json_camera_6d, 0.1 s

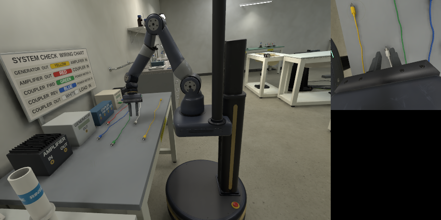R -193 26 988, 9 99 -6, -99 9 6, 28. Base. Camera 444, -10 -92 -38
{"arm": {"position": [-0.193, 0.026, 0.988], "rotation": [-0.061, -0.057, -0.997, -0.994, 0.089, 0.056], "gripper": 0.028}, "base": [0.000, 0.000, 0.000]}

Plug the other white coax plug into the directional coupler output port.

{"arm": {"position": [-0.192, 0.032, 0.990], "rotation": [-0.061, -0.057, -0.997, -0.994, 0.089, 0.056], "gripper": 0.028}, "base": [0.000, 0.000, 0.001]}
